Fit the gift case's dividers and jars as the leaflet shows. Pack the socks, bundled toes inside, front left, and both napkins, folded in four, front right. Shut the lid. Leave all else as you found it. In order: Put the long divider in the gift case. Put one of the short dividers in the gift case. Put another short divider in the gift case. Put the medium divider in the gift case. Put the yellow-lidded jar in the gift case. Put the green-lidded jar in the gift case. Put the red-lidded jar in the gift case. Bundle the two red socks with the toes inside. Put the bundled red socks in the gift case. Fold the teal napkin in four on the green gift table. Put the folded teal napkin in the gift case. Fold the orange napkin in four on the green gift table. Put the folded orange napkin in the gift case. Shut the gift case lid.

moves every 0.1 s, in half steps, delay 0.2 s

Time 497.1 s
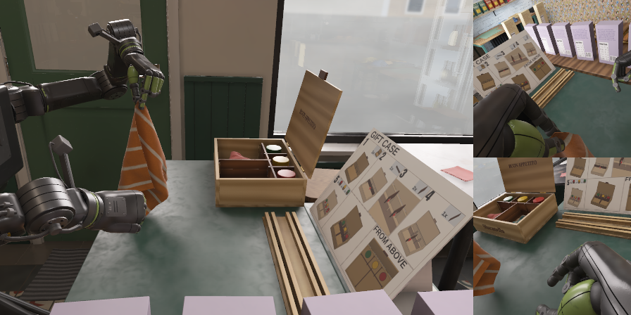C523 R448596407476566572595500532014t515526624i515568625m506544574r490540566l478539560e376571319 L443558471495593464413514548000t514462626i517450625m506455562r490457556l478458551e396563556

R501498524503498499500 L499498502500522500500
R498498525502496501500 L497500501500522500500
R498498525503496502500 L498498499500522500500
R500498526 L500496500500522500500
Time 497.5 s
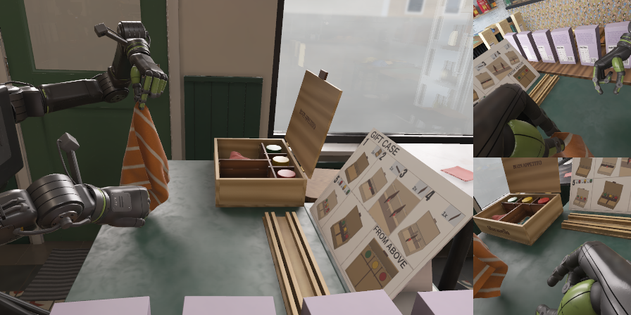C523 R448596413474564572594500534014t515526624i515568625m506544574r490540566l478539560e379571320 L443558471488593465424514563000t514462626i517450625m506455562r490457556l478458551e398565554

R499498528503498499500 L499498502500522500500
R498498529503498499500 L499500502500522500500
R496500531503498499500 L497498501500522500500
R498500529502496501500e520496510 L498498499500522500500e508500488
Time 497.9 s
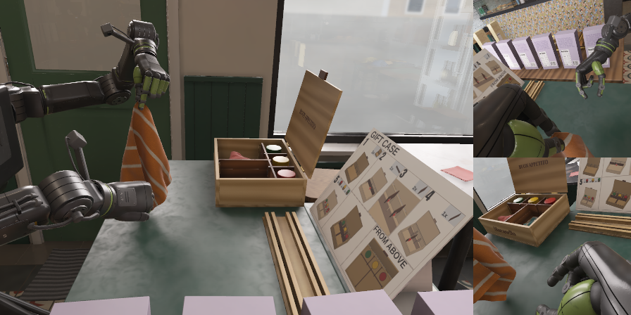C523 R448596419472562573593500536014t515526624i515568625m506544574r490540566l478539560e383572322 L443558471482593468436514575000t514462626i517450625m506455562r490457556l478458551e400566551

R496498528503496502500e520494510 L498498499500522500500
R496498531 L497498501500522500500
R496500531502498501500 L499498502500522500500
R496498531502496501500 L500496500500522500500
